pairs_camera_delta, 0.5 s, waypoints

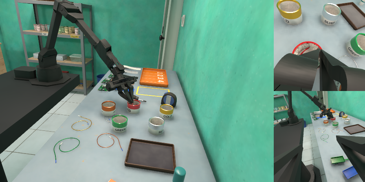R -315 87 211, 22 -9 97, 97 7 -21, 66. L -26 44 763, 44 88 -16, -72 24 -65, 1. Camera 407, 7 -91 -40

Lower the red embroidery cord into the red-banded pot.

R: position x=+0 y=+0 z=+0 | L: position x=-2 y=+6 z=+5 rotation rx=+1.1 ry=-0.4 rz=+1.5 grip=-1
